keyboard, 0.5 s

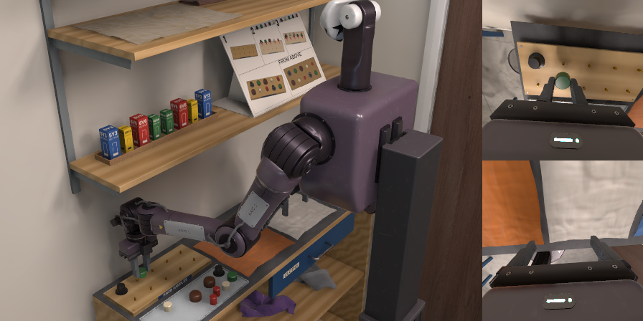R 176 1045 1708, 0 100 0, 65 0 76, 110. L -315 1075 1393, 1 100 0, 65 0 76, 31. Base. Camera 1966, -1 45 89, 100 1 0

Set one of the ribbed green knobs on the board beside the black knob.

L> a18 f17 w13 x31
